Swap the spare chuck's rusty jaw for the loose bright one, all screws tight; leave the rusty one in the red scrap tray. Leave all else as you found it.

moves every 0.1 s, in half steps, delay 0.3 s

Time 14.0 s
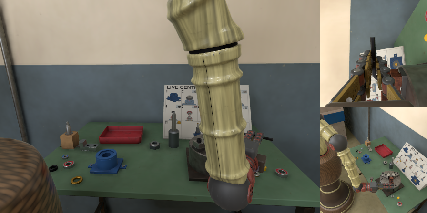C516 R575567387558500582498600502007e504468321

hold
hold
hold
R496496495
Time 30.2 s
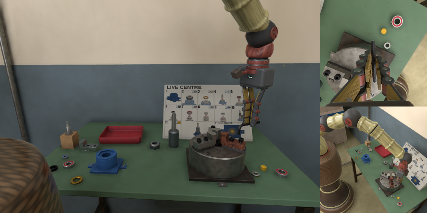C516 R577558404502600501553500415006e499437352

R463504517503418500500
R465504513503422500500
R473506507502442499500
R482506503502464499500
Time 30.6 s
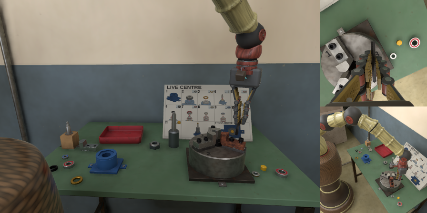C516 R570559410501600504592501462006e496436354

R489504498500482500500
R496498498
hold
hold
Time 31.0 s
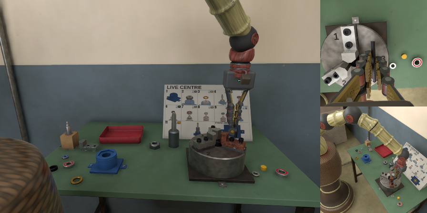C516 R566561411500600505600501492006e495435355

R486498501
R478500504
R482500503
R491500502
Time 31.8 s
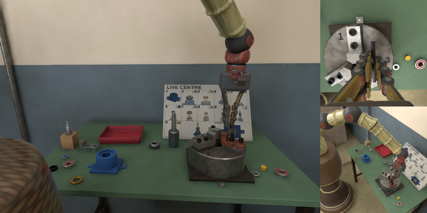C516 R563562412499600504600501492006e493434356

R497502502
R501502502501502502500
R503502498503506500500
R504500495
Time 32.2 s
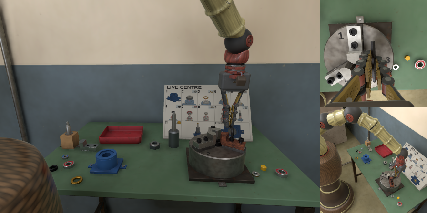C516 R563563412500600504600500494006e493435356

R496498495
R494492495500498500500
R493494498
R494498499
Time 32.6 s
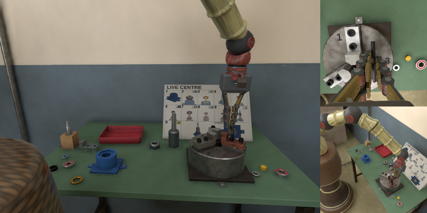C516 R564564412499600505600501491006e494435356

hold
R496498498500500500500
hold
hold
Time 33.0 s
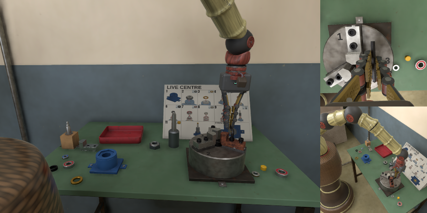C516 R563564412499600505600501492006e494435356

R496498498
R496500498
R497500500
R497500500496500501515
hold
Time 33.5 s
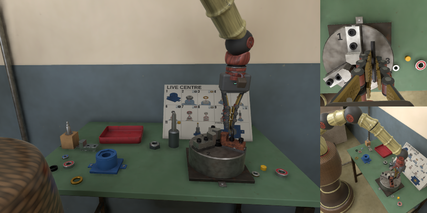C516 R563564412500600505600501493006e494435356

hold
hold
hold
hold
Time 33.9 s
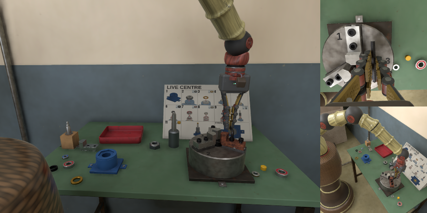C516 R563564412499600502600501493007e494436357

hold
hold
R497482500497500500500
R499466498496500498500
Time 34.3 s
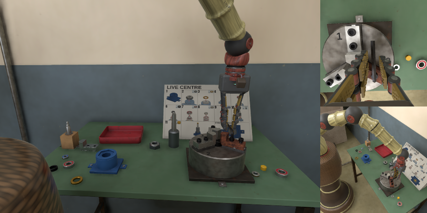C516 R563564412499600503600501492021e494436357

R502464496
R506474491497500500478
R523486480
R540494473500500500500
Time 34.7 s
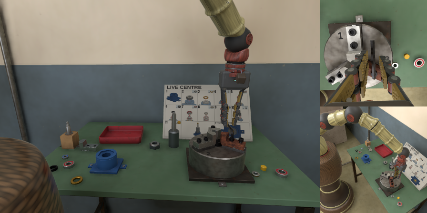C516 R564560412500600501600500492021e493434356

R540504473
R529510479
R513520490
R499528498
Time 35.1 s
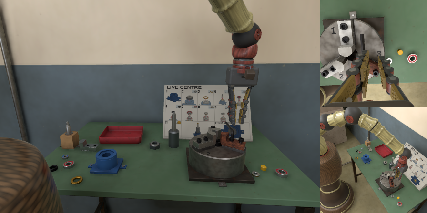C516 R571559408500600500600501492010e496437354

R493522500
R494504499
hold
hold
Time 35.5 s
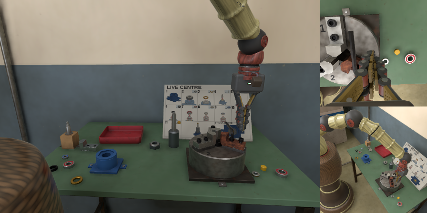C516 R572565407500600500600500492000e498440355

R478498514
R461498529
R460496527
R472494513
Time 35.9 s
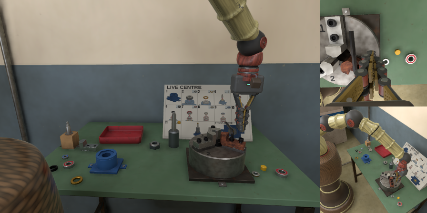C516 R571565408500600500600500492000e498440355

R476496505
R476498501
R470496500
R459496495
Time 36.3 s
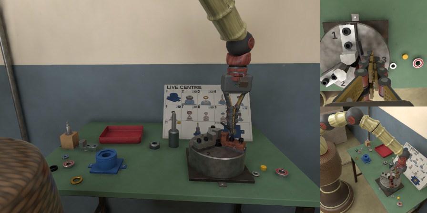C516 R565565412500600500600500492000e494437357

R447494482
R440494463
R450494430
R473494403
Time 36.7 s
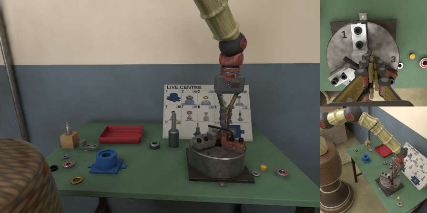C516 R555565410500600500600500492000e490432357

R518494400
R561496417
R592498459
R601498505
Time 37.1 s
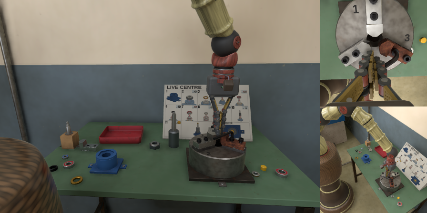C516 R553564391500600501600500492000e488423348

R582498554
R552496586
R500494600
R455492593
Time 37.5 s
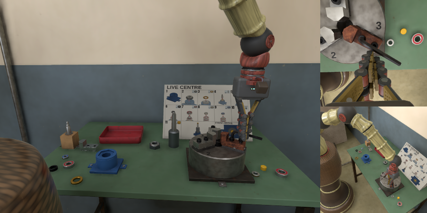C516 R573565395499600500600501492000e498434348

R415494560
R397494519
R402496466
R425494426
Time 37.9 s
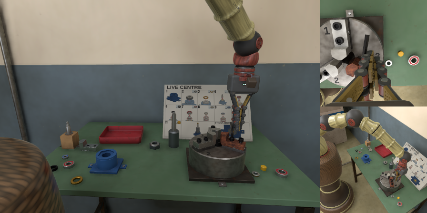C516 R565564411500600499600500492000e494437357

R470496400
R515498396
R562498419
R591498455
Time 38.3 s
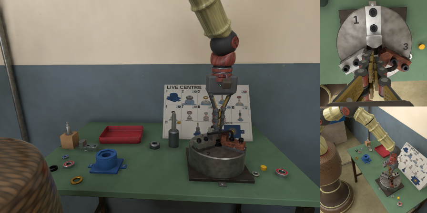C516 R550564399501600501600499492000e487424351

R599496506
R585496551
R547494587
R504494602
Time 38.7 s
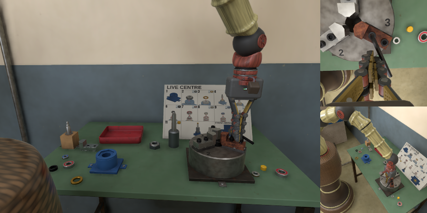C516 R567564389499600501600501492000e496430346

R452492590
R415494563
R396492515
R399494468
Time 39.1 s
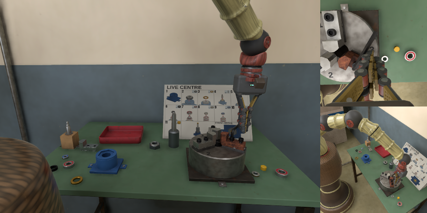C516 R570564408499600500600501492000e497440355

R428496424
R468498399
R519498398
R562496416
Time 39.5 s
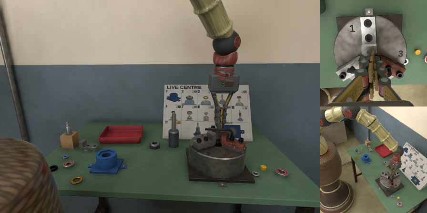C516 R551564404501600500600499493000e487427353

R592496459
R601498505
R582496554
R550496587
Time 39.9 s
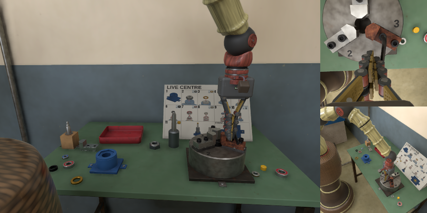C516 R564564388500600501600501492000e493427345

R500494600
R454494592
R415492560
R396492518
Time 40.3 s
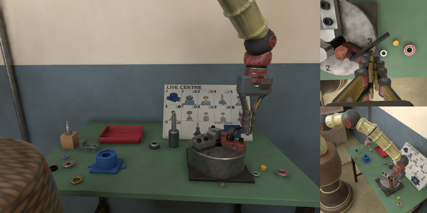C516 R573564404499600500600501492000e498440353

R402494466
R425494426
R470496400
R518498397
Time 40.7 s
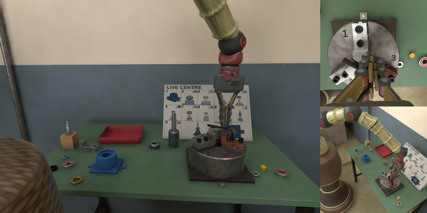C516 R554563409501600500600499492000e488430355

R565498419
R592498456
R598496507
R584496550
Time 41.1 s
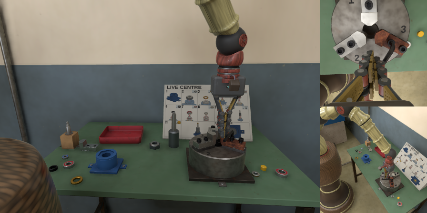C516 R556563389500600501600500492000e490425345

R549494573
R515494574
R493492558
R486492538
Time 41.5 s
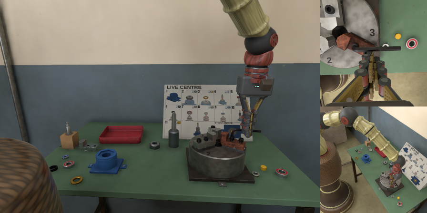C516 R574564397499600500600501492000e499437349

R488496517
Re511506512
hold
hold
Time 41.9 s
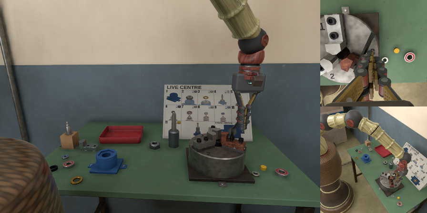C516 R572563406500600500600500492000e498440354

hold
hold
R502494496
R508492494500502500517
R507480492500510500500
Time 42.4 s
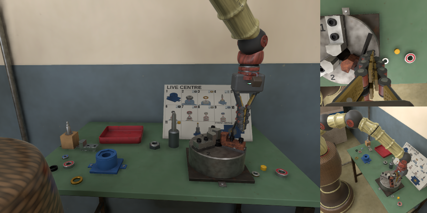C516 R572563406500600500600500492000e498440354

R499470498500522500500
R481470512500540500500
R465480523500552500500
R465490526500544500500
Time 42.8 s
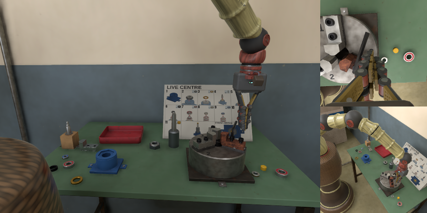C516 R574561405500600500599500487000e498439353

R474496519500526500500
R486500508500510500500
hold
hold
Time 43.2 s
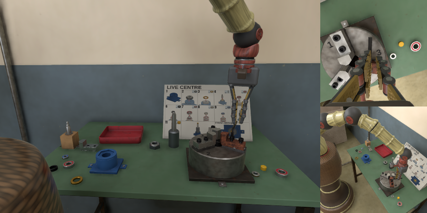C516 R568558410500600500590500457017e494437355

hold
R499504498500502500500
R502514499500504500500
R500518497
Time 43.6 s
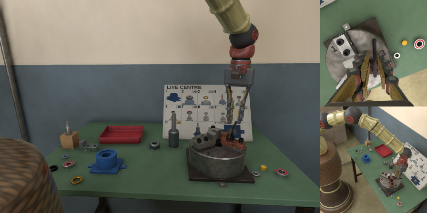C516 R567559411500600500589500455017e494437356

R499514498
R498506497
hold
hold
